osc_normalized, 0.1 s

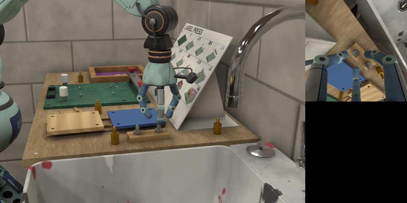R 474 -307 64, 0 0 -100, -94 -35 -1, 44, tips 0 -30 147, 26 15 147, -26 15 146. Base. Camera 266 -1184 391, 20 93 -30, 98 -21 1

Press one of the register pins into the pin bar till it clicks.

[0.000, 0.000, 0.000, 0.000, 0.000, 0.000, 0.48, 0.000, 0.009, -0.006, -0.017, -0.010, -0.009, 0.020, -0.013, -0.009, 0.000, 0.000, 0.000]
